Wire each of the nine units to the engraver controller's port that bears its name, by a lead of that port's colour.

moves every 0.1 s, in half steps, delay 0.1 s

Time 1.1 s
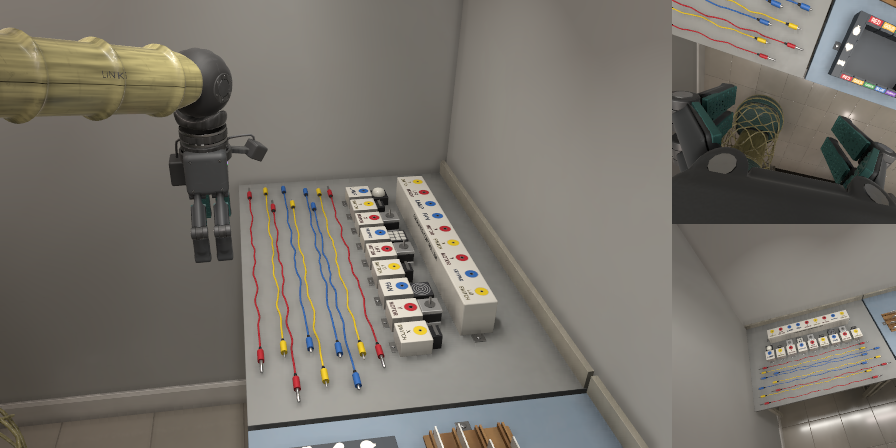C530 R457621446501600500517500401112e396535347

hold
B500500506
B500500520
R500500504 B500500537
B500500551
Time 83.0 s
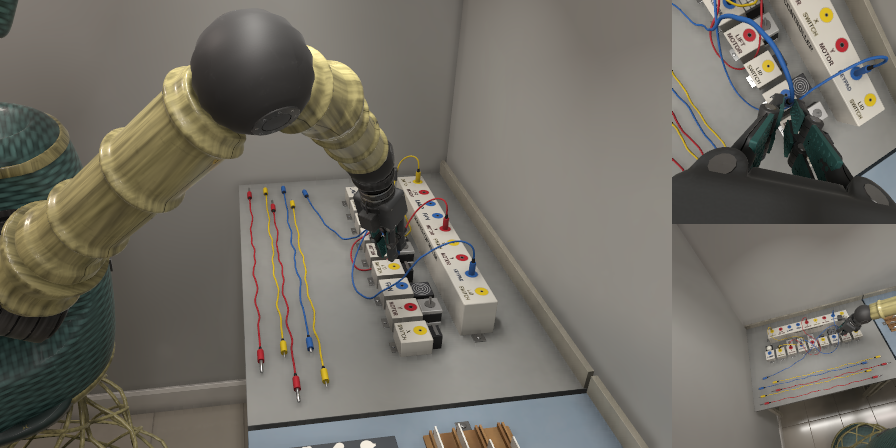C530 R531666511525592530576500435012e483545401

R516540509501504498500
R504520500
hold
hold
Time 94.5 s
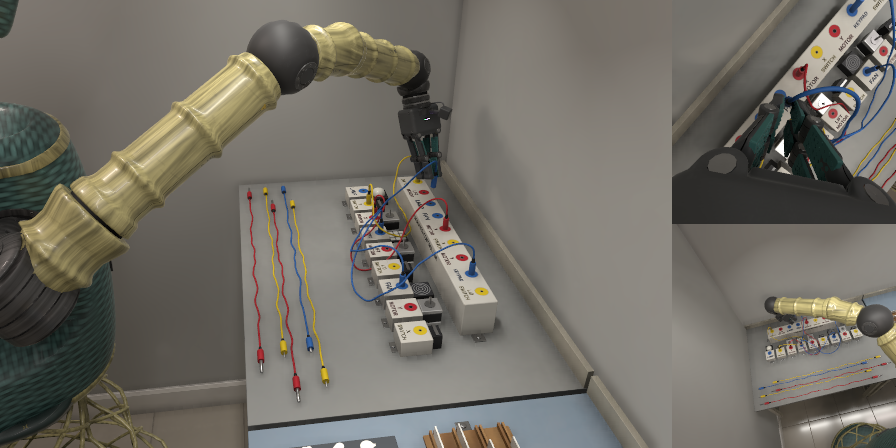C530 R559660577521592468416500445012e482573500

R508520498
hold
hold
hold
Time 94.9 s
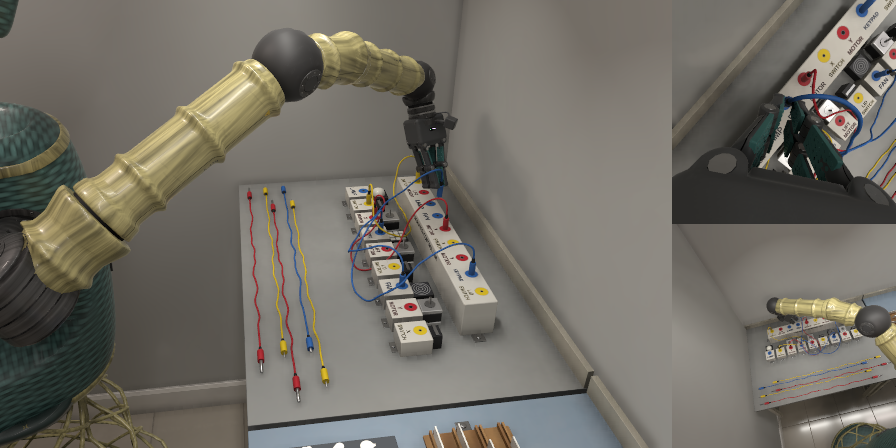C530 R559662577522592468417500445012e482574500

R500500500
hold
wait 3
R499510497499500497500
R497520496500500496500e503500495
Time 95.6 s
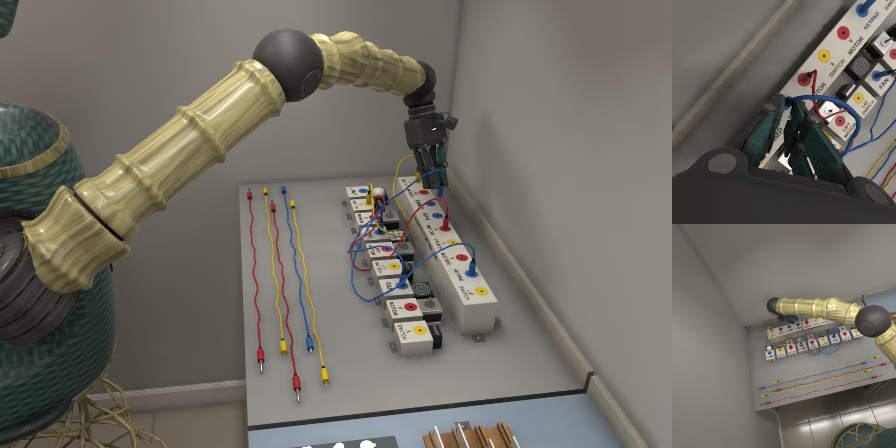C530 R559663577522592468416501445012e482574501

R497530496503500495500
R499534497503500495500
R498532499
R499526502
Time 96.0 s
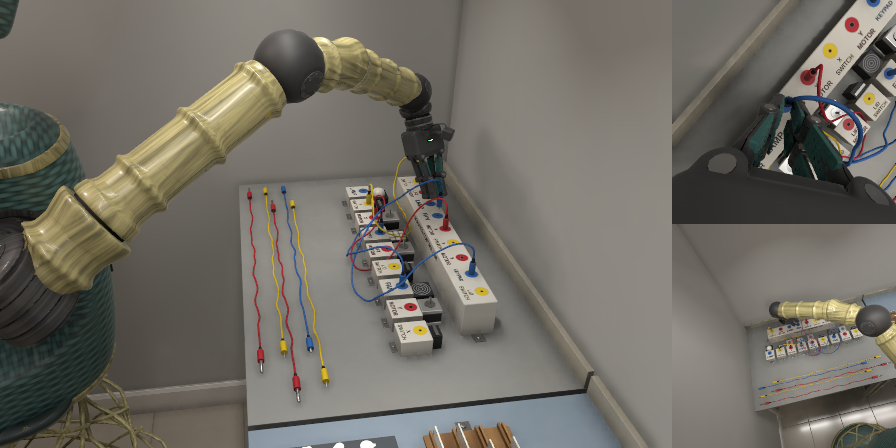C530 R559670576525592469417504445012e483575500

R500520500
R498516499
R498514499
R499520502
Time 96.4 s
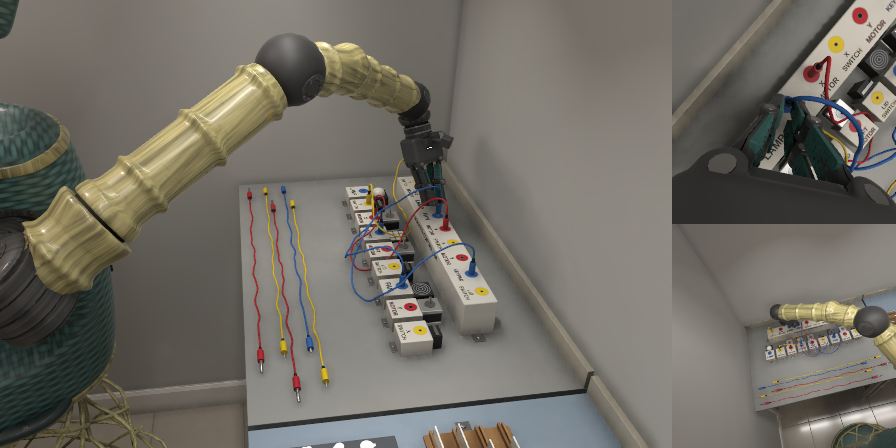C530 R559673576526591469417505445012e483576501

R500526500
R500528500
R500524500
hold
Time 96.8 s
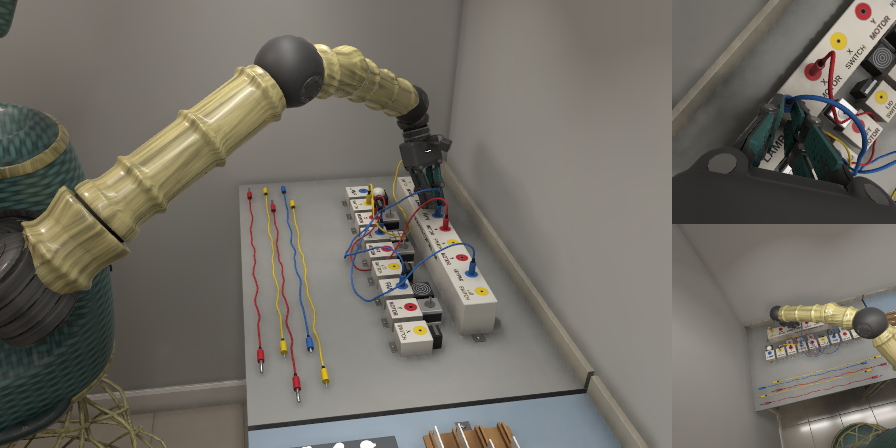C530 R559675576527591468417505445012e483577502

hold
R501518498
R501510498
R501500498e510498487
R501498498
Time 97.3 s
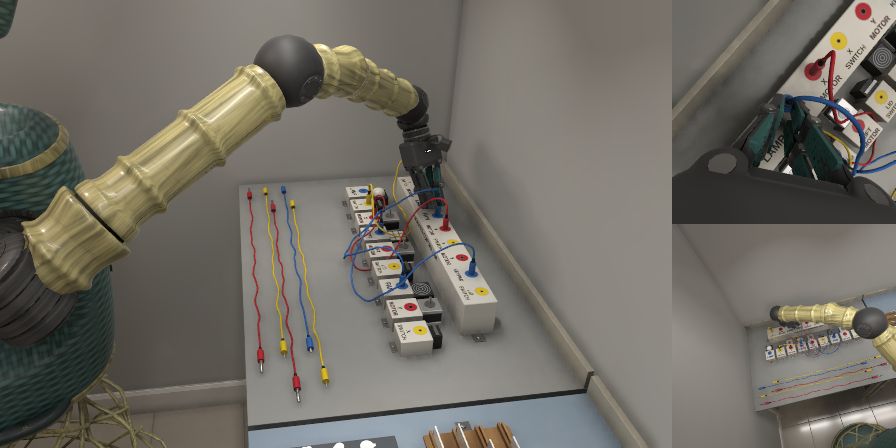C530 R559675577526591469417504445012e483577502

hold
hold
R500498500500500500512
hold
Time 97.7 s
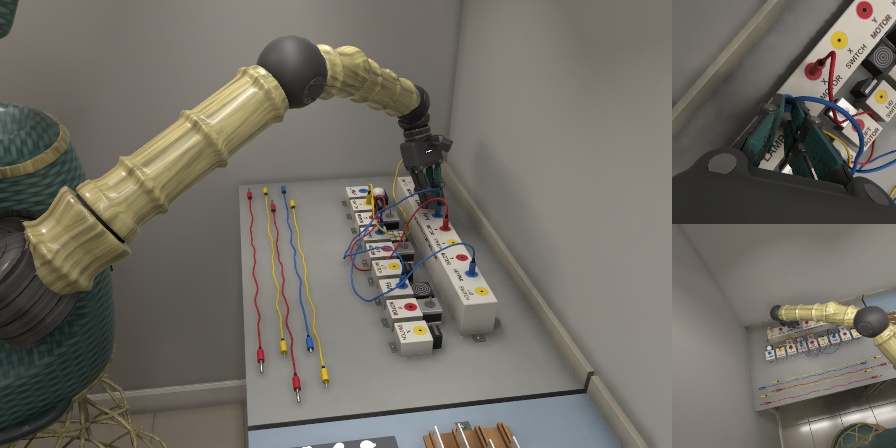C530 R559675576525592469417504445022e484577501

hold
hold
R500492500
R500476500
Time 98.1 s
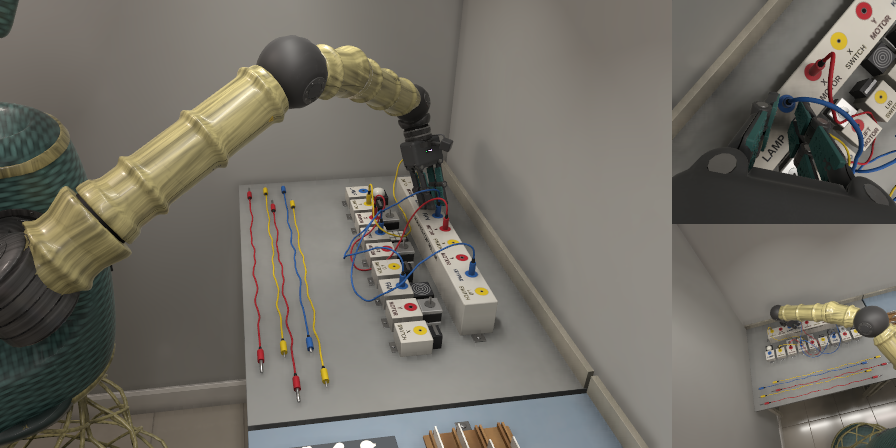C530 R559673576525592469417504445024e484576501

R492450502
R481418510502500501500
R465408517510504506500e487452474
R450416525525512516500
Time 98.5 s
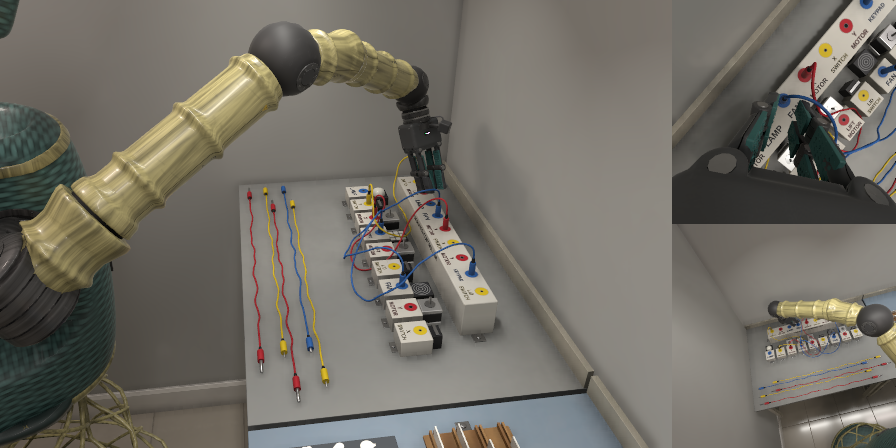C530 R555659579524593472416505446024e481568498

R442438525537516523500
R439458528543516526500
R431470530545516525500e529468415
R422480532547516526500
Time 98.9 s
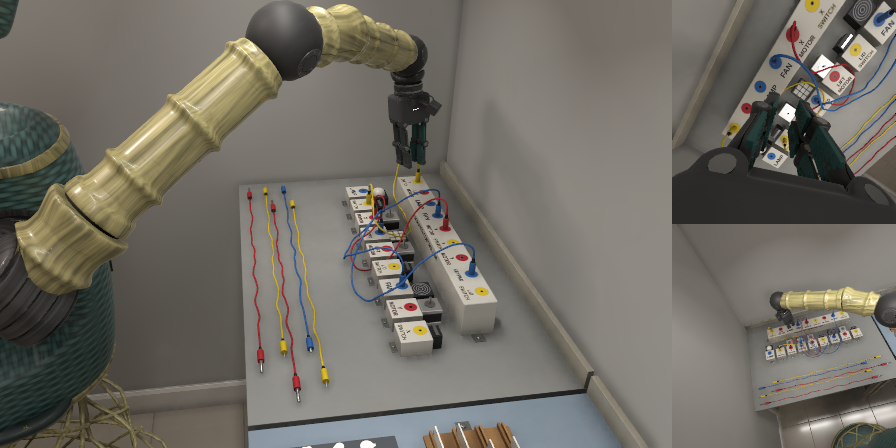C530 R541648585505600499410504457024e484559483

R416490536548516524500
R408500538547516522500
R401508541548514520500e527494419
R397516541551514519500e531506423
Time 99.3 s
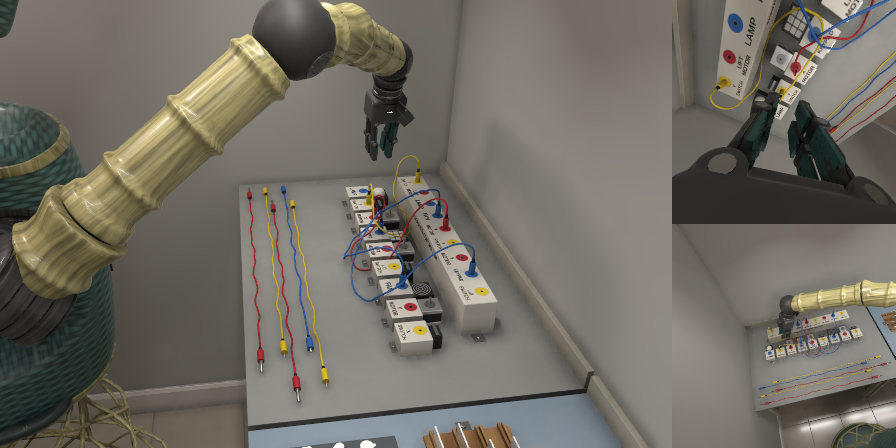C530 R522647593492594534405503469024e489555466

R395528540552516518526e531514435
R393536541551516515500e532522451
R391546540551514515500
R394556539552512513500
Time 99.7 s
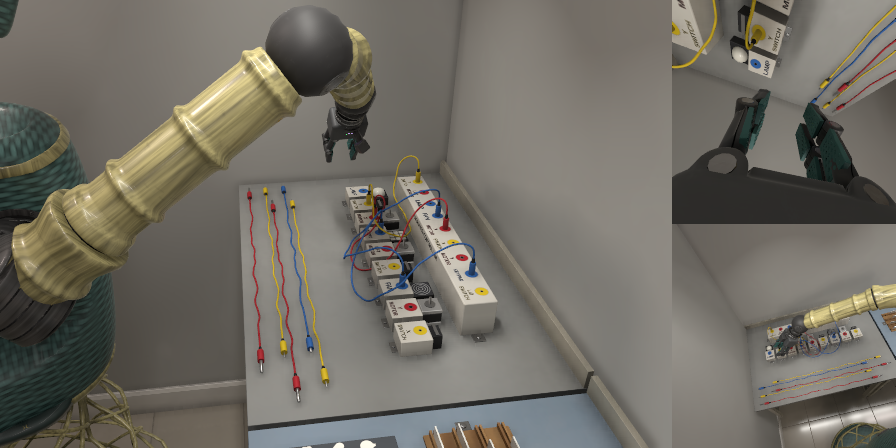C530 R496656602488570570402501481050e494558456

R401570534551510510500
R409582532550506509500
R424592526540502506500
R444600519527500506500e552626526
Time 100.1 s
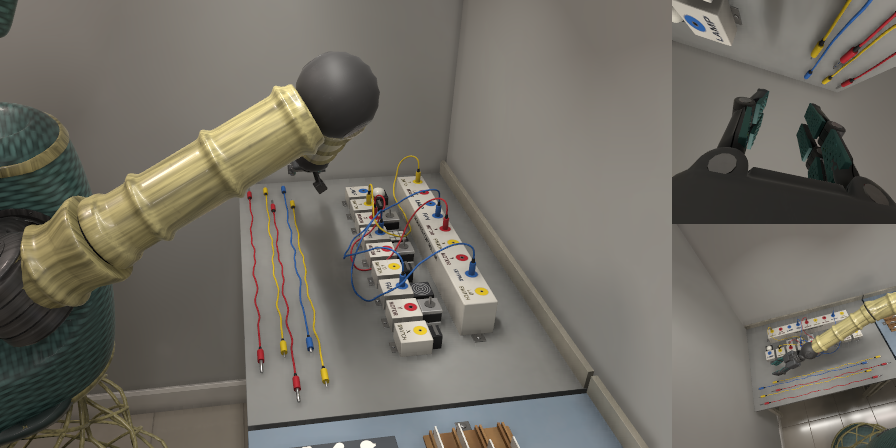C530 R478674609487544589401501486050e505578459

R461586513516500504500e535600524
R478562506e521570516
R493534501
R498514499
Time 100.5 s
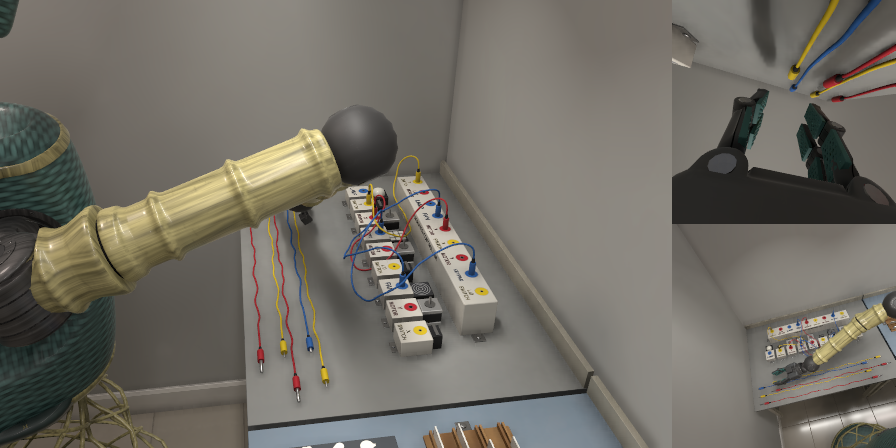C530 R474685610487540591401500486050e510593463

hold
hold
hold
R501504507500500500470
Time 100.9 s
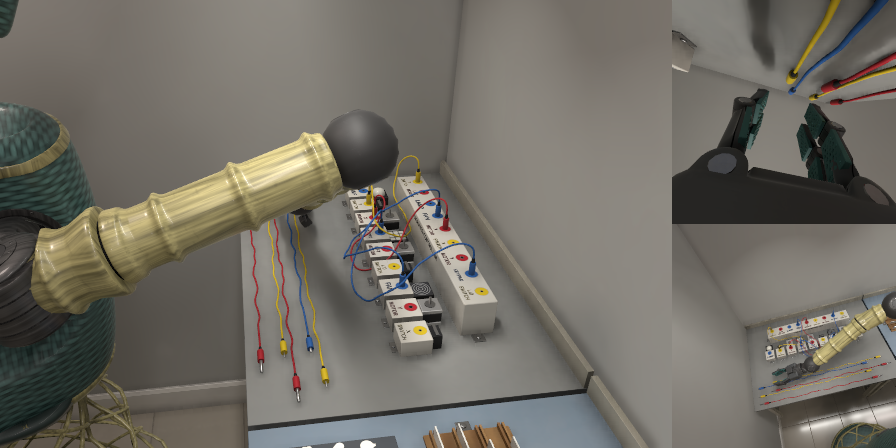C530 R474685610487540591401500486050e510594463

R500512516
R500524521
R500530521
R502528513
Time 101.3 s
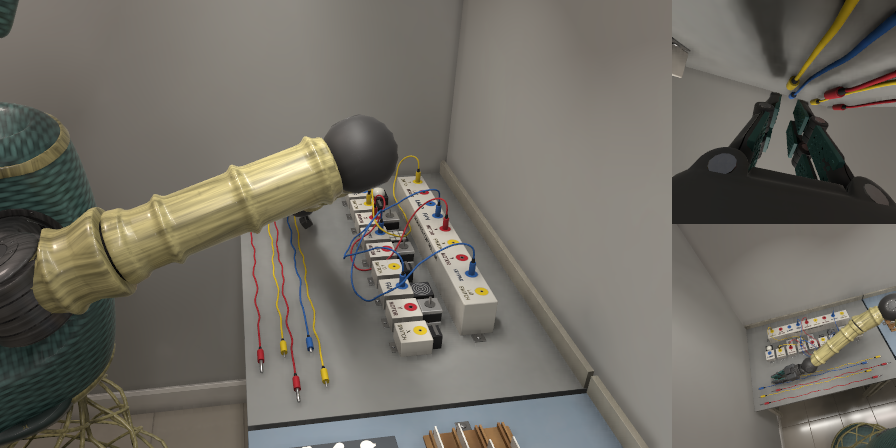C530 R474690614487540591401500486020e511599467

R502524505
R508512502
R513504501
R517500503
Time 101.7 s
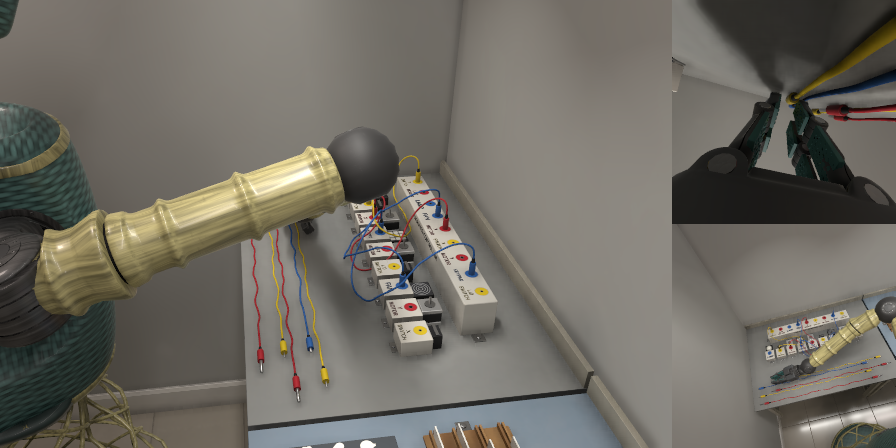C530 R476693615487540591401500486020e512603467

R513500501
R505502496
R493504492
R491508491e502504497
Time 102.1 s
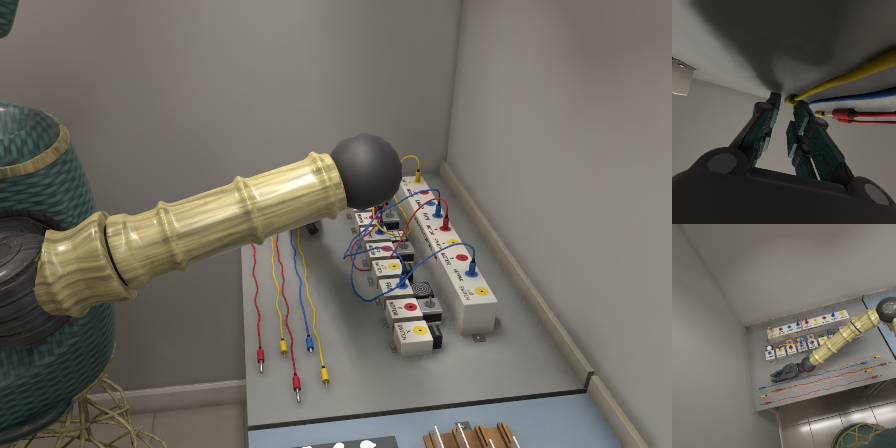C530 R477694614487540591401500486020e513604465

R497508494501498498480e503506495
R499506497e502504497
Re501500498
hold
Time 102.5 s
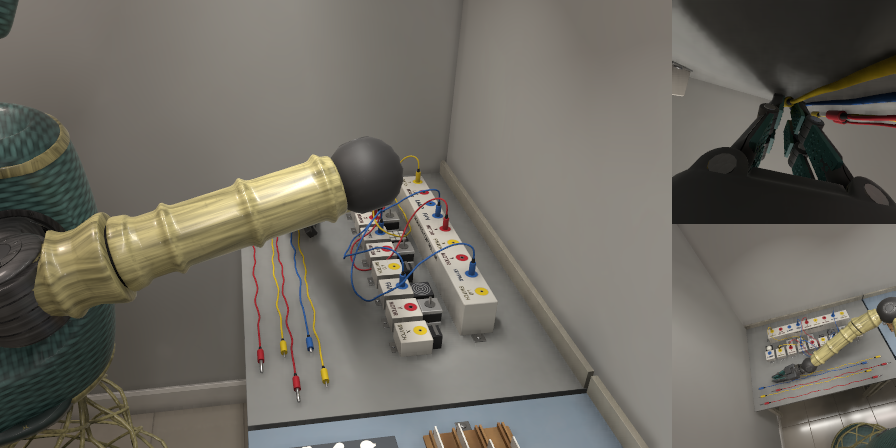C530 R477694613486539591401501485012e513605465

R502502501499500502500
R503492499
R504476497500494500500
R504460497500480500500
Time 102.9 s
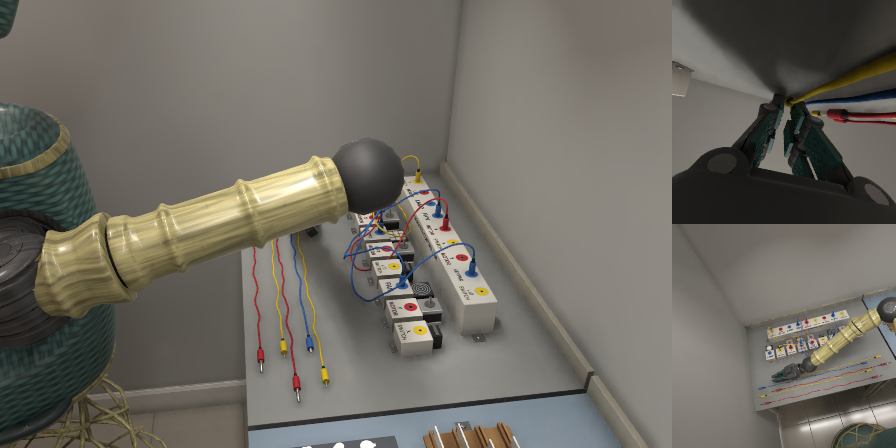C530 R477692613485539591401500483012e514605463

R510456494500470500500
R521454487500462500500
R529450482500458500500e525648427
R537444475498456499500
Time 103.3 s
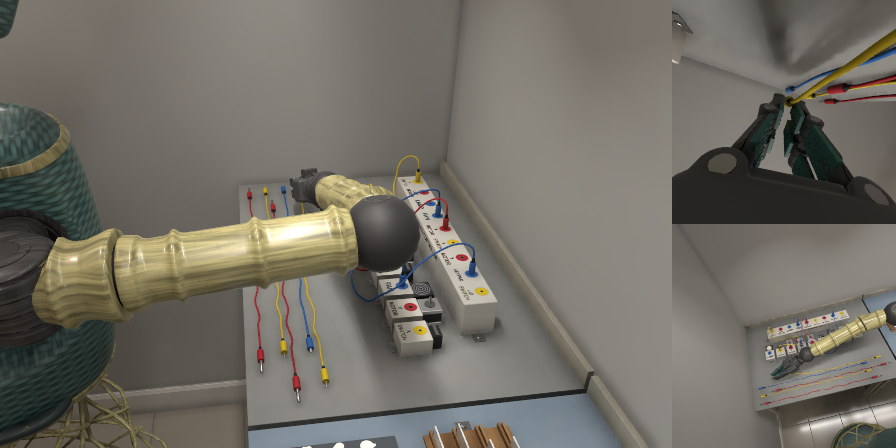C530 R482680610459541581411500455012e520629447

R540436470493456496500e503532486
R544432465484462491500e499464502
R548432463476476482500e495402509
R550434459468488475500e489368508
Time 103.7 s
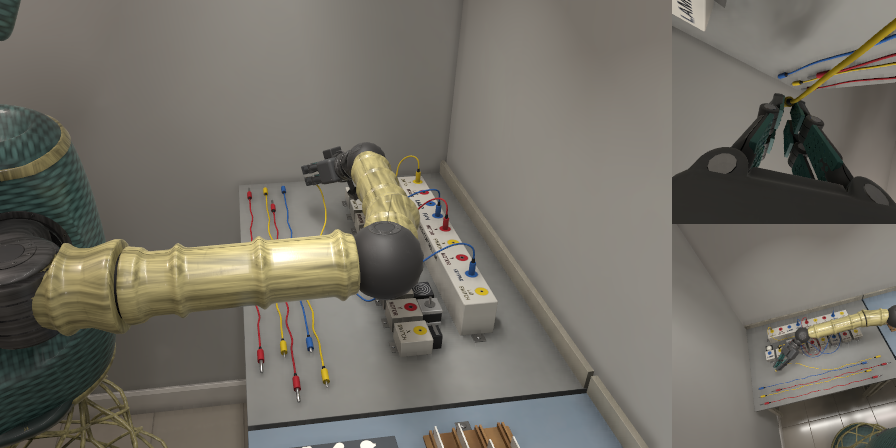C530 R491668603446552566423500436012e520625445

R556436453462494470500e481360505
R561444447459494466500
R570448445459494466500
R572452441460494464500e463386516
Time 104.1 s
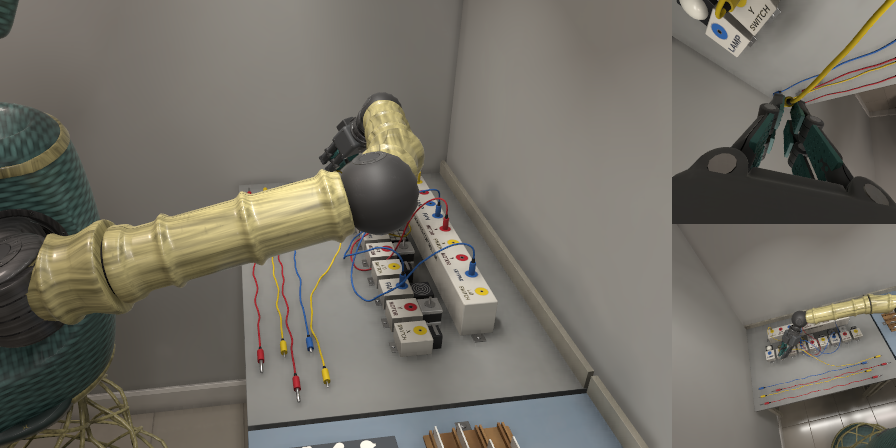C530 R504656592459579546426500433012e515597447

R573460438460494464500e463400518
R578466434460494464500e463412518
R579472432461494462500e463422521
R579478432460494462500e462430523
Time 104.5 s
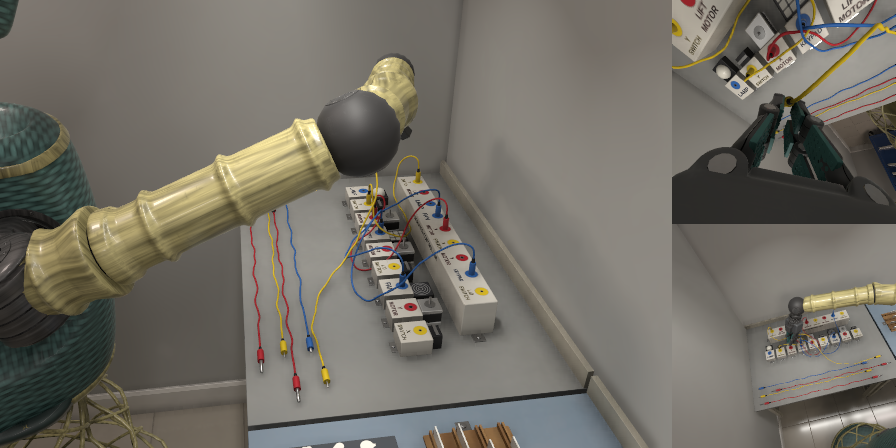C530 R522648576484597517429500429012e507578450

R579486432461494462500e464440523
R579494432462494461500e468448525
R579502432462494461500e469454526
R578510434464494462500e471462527
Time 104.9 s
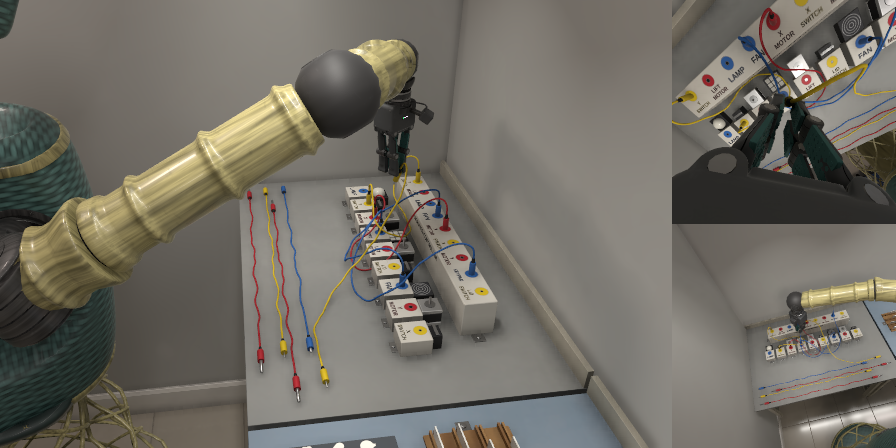C530 R540648562511599490433500426012e501567454

R582520431468492464500e480476519
R587530430472492468500e492492510
R583544437481494480500e508510498
R571552450e518526487
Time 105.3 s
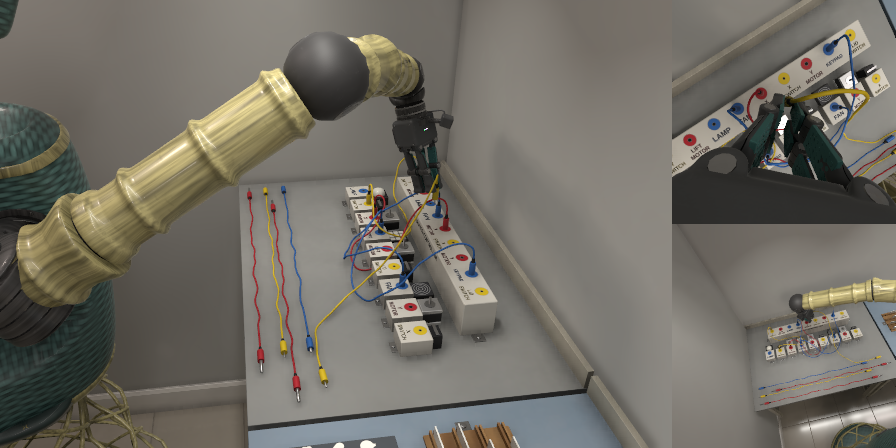C530 R555654549529593476436500423012e499566456

R548548472497498496500e517526491
R525534489
R505516498
hold
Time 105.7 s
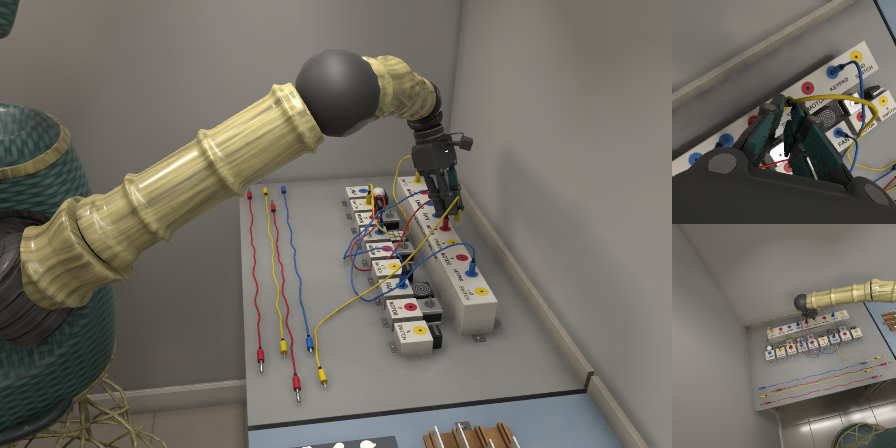C530 R562662546531592475437500423012e502570455

R500500500
hold
hold
hold
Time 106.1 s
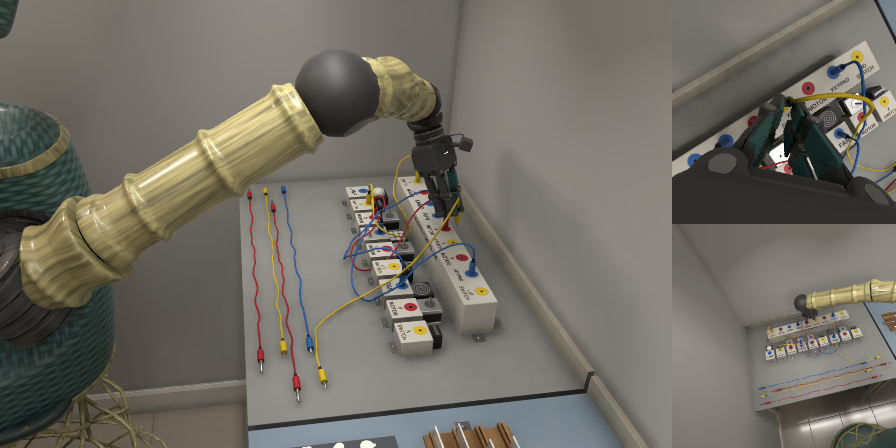C530 R562662546531592475437500423012e502570455

R497498501
hold
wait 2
R499510502496500503500
R498520503493500505500
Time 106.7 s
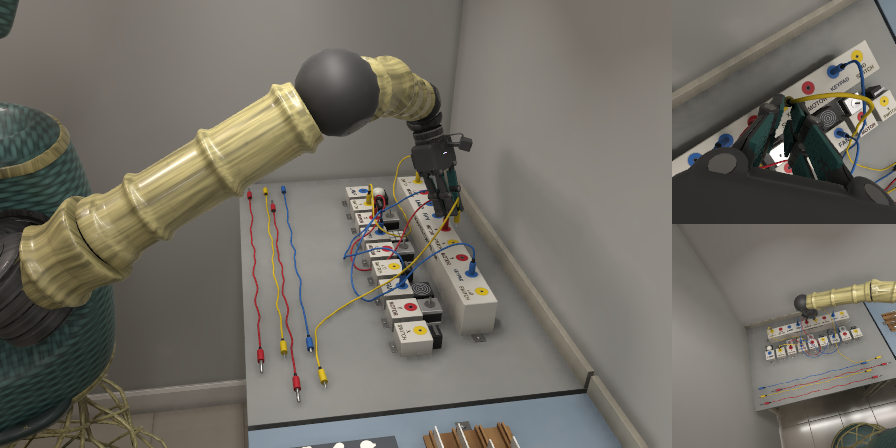C530 R562662546530592475437500423012e502570456

R498532503491500509500
R499536502491500509500e510528524
R500532500494500503500e510526515
R500524500e505514507
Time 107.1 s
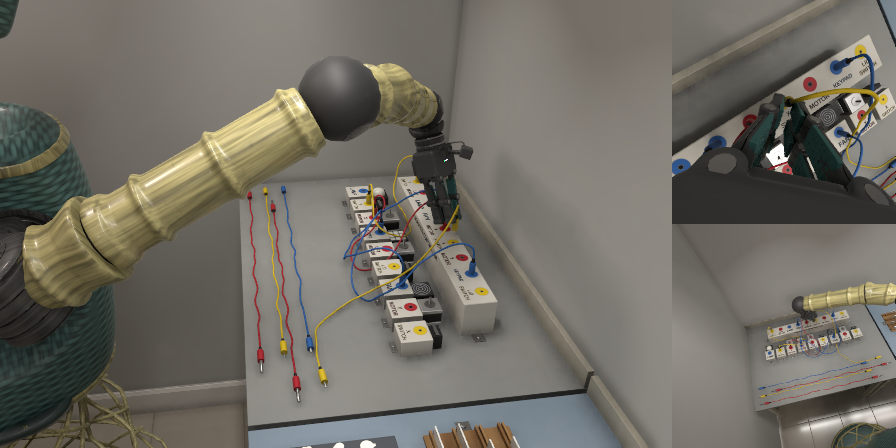C530 R562670546525591468437491423012e504575460

R498518499
R498514499
R500518500
R500524500
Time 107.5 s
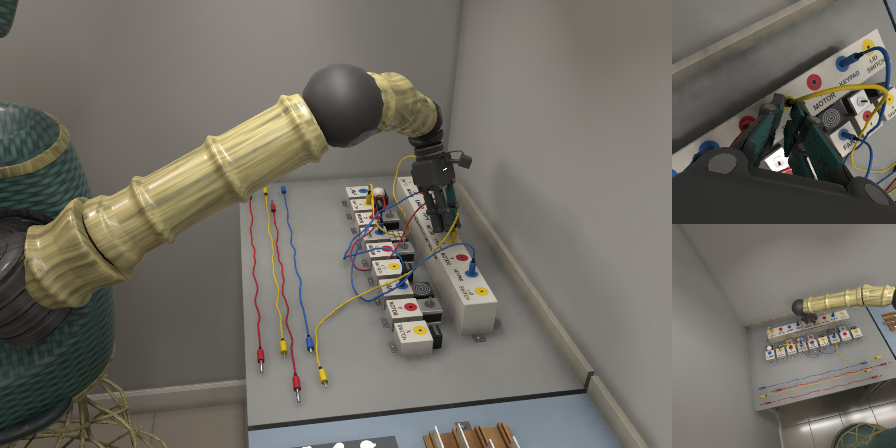C530 R562673546526591468437491423012e504577461

R500526500
R500528500
hold
R498520499
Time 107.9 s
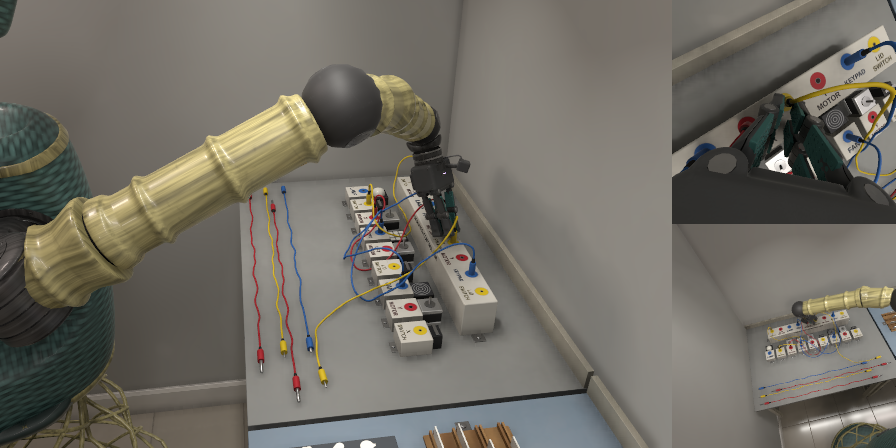C530 R562675546528590467437492423012e504577463

hold
R498518499
R498508499
R498500499e507508488
R498498499e506506490
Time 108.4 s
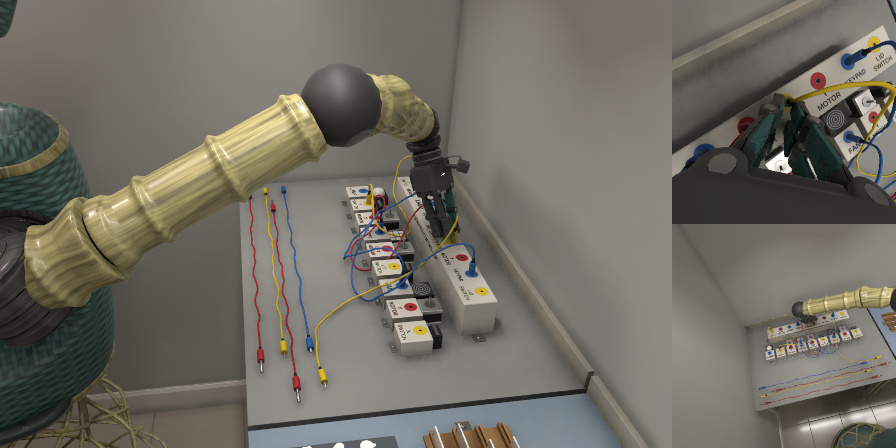C530 R562675546527591468437492423012e504577462

hold
hold
hold
R498498499499500502512
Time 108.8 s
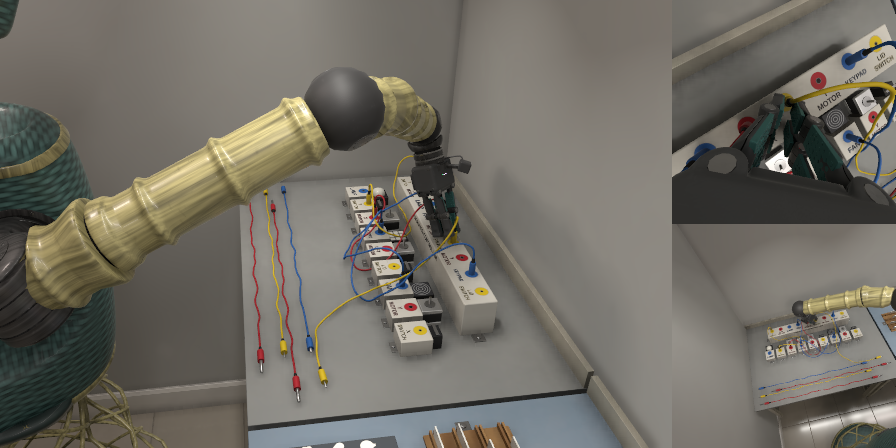C530 R562675546526591468437491423012e504578461

hold
hold
hold
R500492500
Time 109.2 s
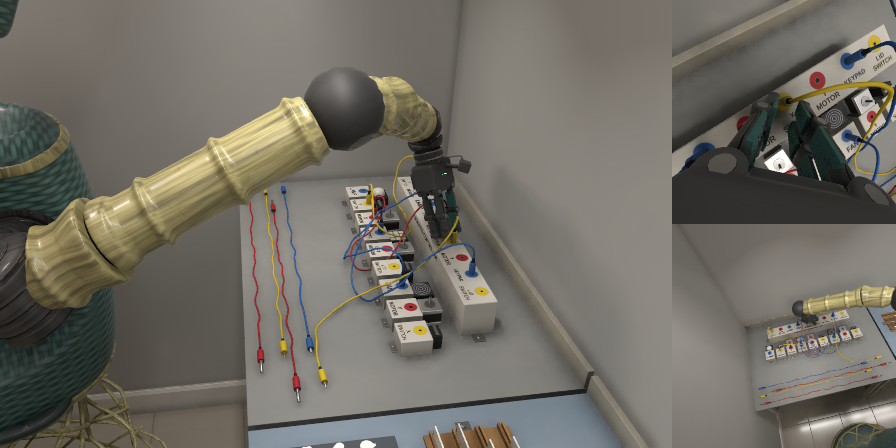C530 R562675546526591468437491423024e504578461

R500478500
R495452497
R488426489502500501500e488462473
R477418476504490505500e491456442
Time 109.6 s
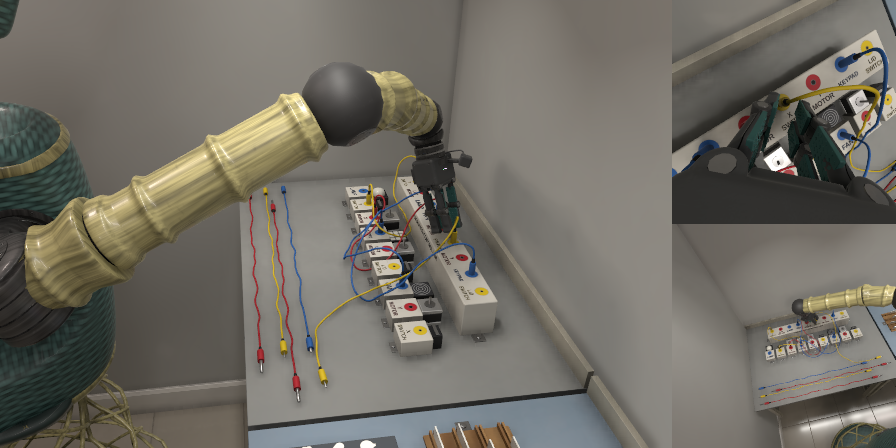C530 R561668545526591468437491423024e503572458

R470430463509472512500e495460410
R469448457511460517500e501474395
R470464458512456520500e507492396
R473476462511456522500e511506406
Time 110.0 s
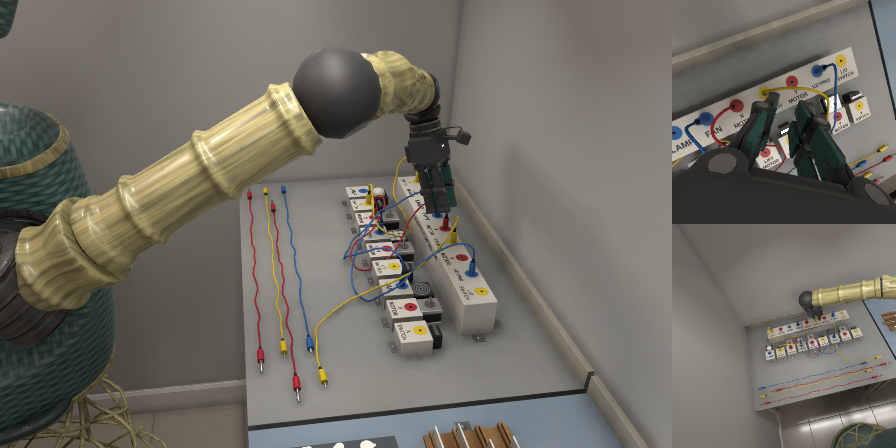C530 R555653537523595480457492410024e503566438

R475484463509456525500e513518416
R475484463508456527500e513526423
R472486459506456526500
R471488457503456527500
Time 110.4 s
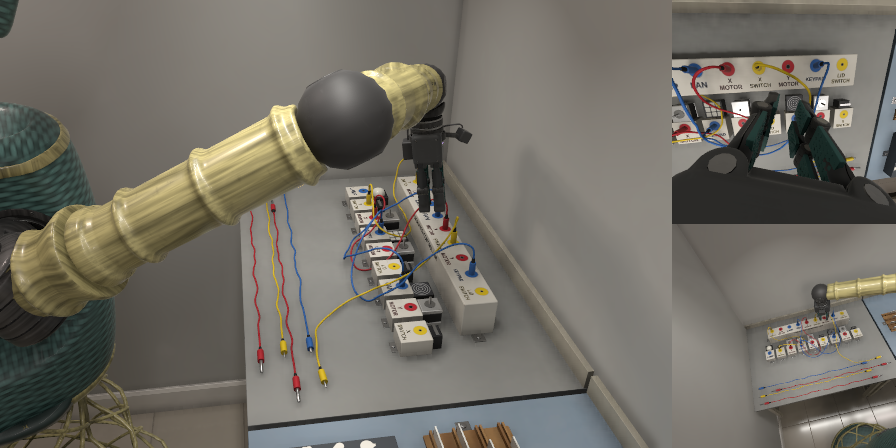C530 R549649528508599493495493400024e505570420

R471490457501456528500
R471492457499458527500e510530457
R470496456496458528500e511530465
R467498452494456527500e507524474
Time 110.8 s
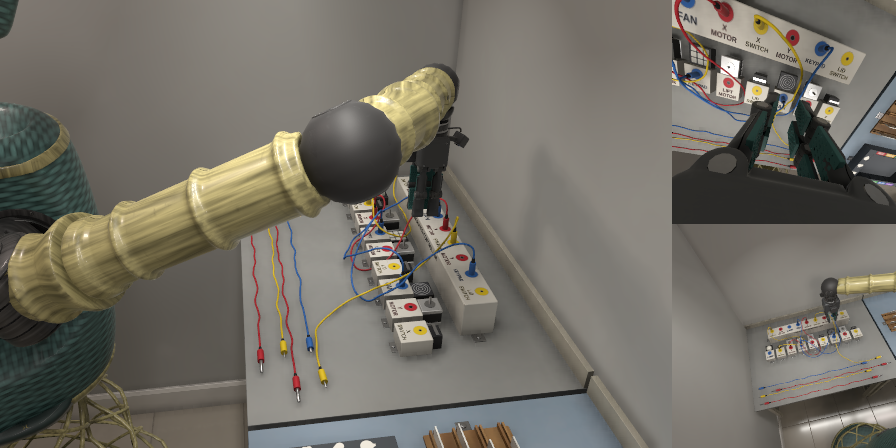C530 R542647518491599492528495404024e507576410

R467500452492456527500e506520481
R464500453488456525500e507518488
R464502453486456524500e505514491
R464506450485456523500
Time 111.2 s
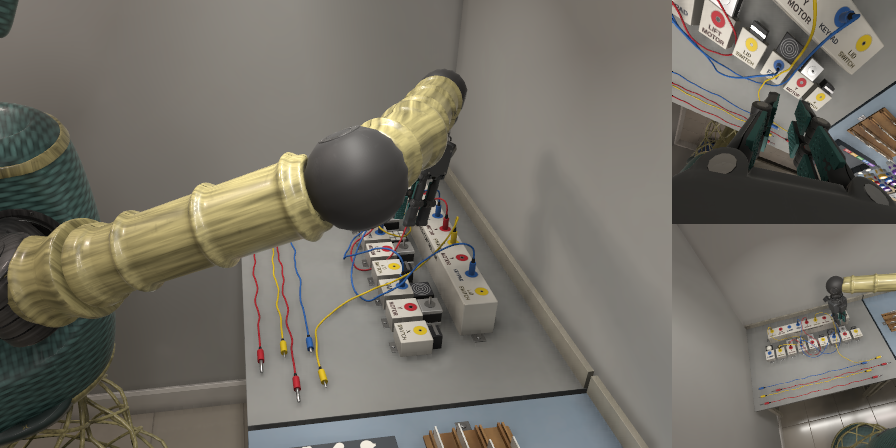C530 R536647509479596482555496417024e508579406

R464508450483456523500e494488506
R463510452480456519500e484460516
R460512453479456518500e478444527
R457514453477458517500e474438534
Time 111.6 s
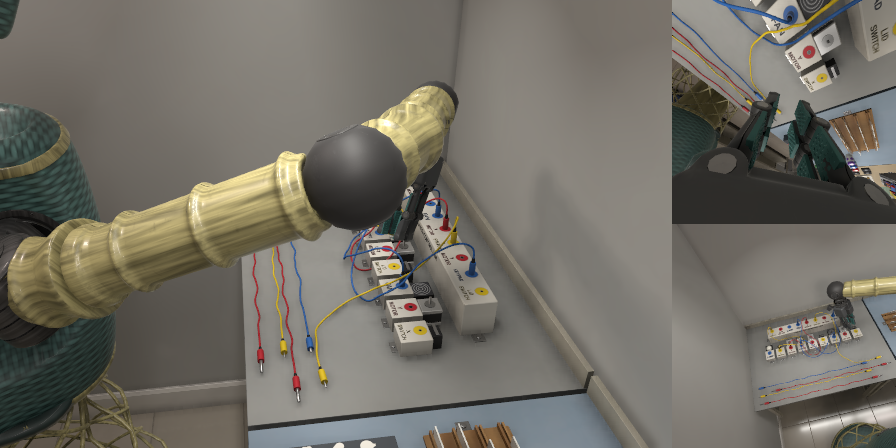C530 R528649498475589462580497440024e505572408

R459516454476458514500e469436540
R460518453475456511526e466434545
R459520454474456510500e464432553
R458524456475456509500e458432564
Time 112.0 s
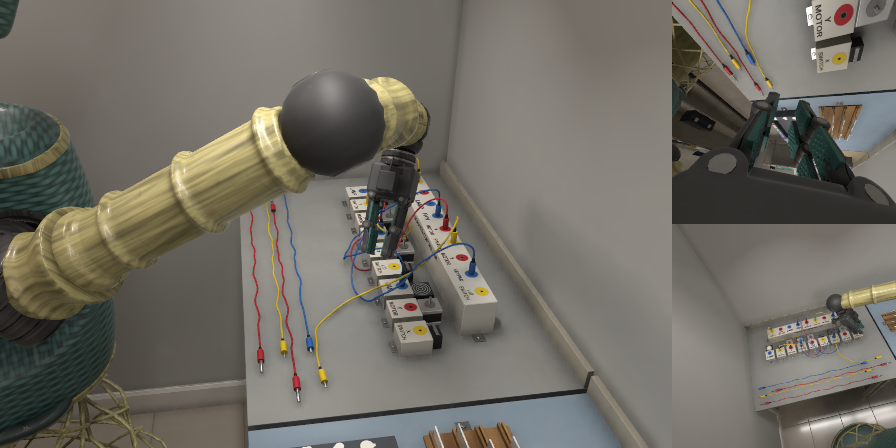C530 R518653486484577438596499473047e498559417

R458528456474456506500e452432574
R455532454470458504500e457442581
R449538451465462501500e456448599
R446554449464470498500e472476604
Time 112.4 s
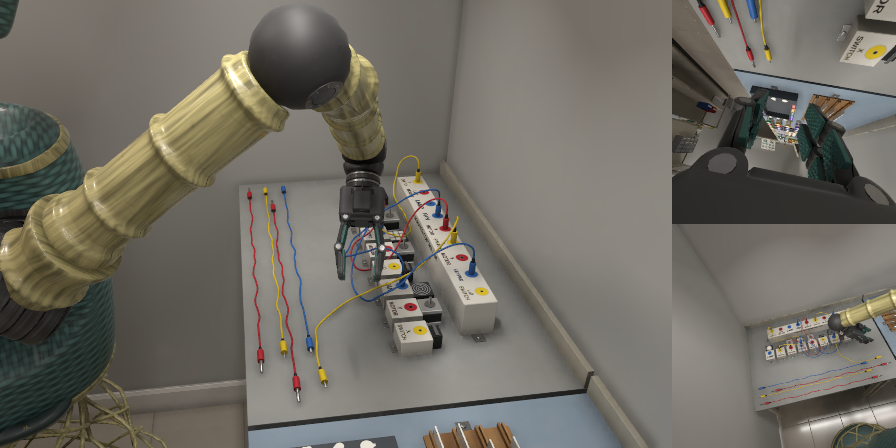C530 R510660477501563422600500501050e488546434

R443570446463480497500e499512600
R449584448469488499500e521542590
R462590461479496497500e533558573
R474576476489500499500e532556550
